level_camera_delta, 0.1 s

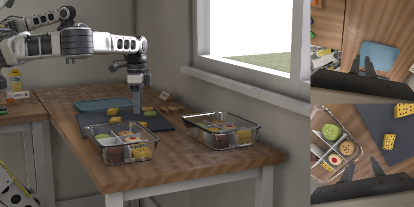R -68 375 1565, 0 100 -1, 12 1 99, 47. L -380 286 2106, 0 100 1, 93 0 36, 15. Base. Camera 1268, -1 22 97, 100 3 0

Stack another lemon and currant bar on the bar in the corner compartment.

R497502548500517500500 L500500500
